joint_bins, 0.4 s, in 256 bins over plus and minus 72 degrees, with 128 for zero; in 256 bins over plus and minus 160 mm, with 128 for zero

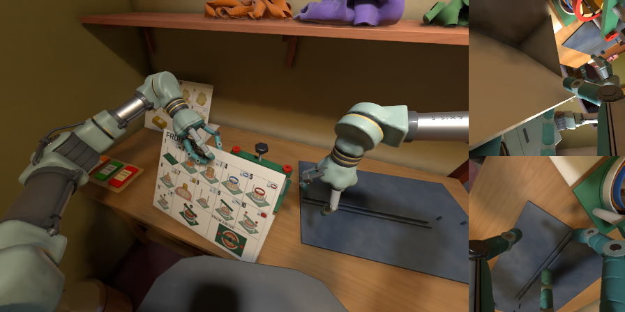R joints 114 42 -117 117 -104 86 -132, 437 -198 164, 0 1 -100, 100 -6 0, 80, tips 0 -48 147, 42 24 146, -42 24 147. L joints 79 38 -63 80 -94 122 -28, 474 134 248, -43 -63 -64, 82 -57 0, 39, tips 0 35 146, 19 -13 146, -22 -10 146. Torso joints 370. Base. Head 8 42. Camera 109 12 591, 73 10 -67, 14 -99 0

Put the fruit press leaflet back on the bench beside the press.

128 128 128 128 128 128 128 144 128 128 128 128 128 128 128 128 128 127 129 129 130 128 127 129 108 128 122 128 128 128 128 128 127 128 128 128 128 128 128 128
